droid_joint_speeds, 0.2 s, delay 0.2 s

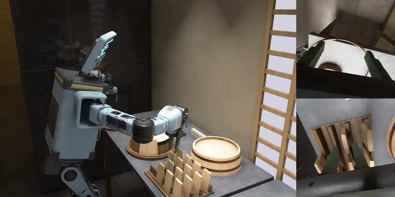R joints 95 70 -82 100 92 -97 -60, 416 -423 139, -18 0 -98, 98 1 -18, 30. L joints 104 88 -95 108 -91 84 -68, 372 500 131, 0 -2 -100, 100 2 0, 88. Torso joints 484. Base. Camera -301 -1572 884, 42 85 -32, 89 -45 -1

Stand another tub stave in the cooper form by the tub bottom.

[-0.14, 0.02, -0.04, 0.02, -0.08, 0.16, 0.00, 0.73, 0.00, 0.00, 0.00, 0.00, 0.00, 0.00, 0.00, 0.20, 0.000, 0.000, 0.000, 0.00]
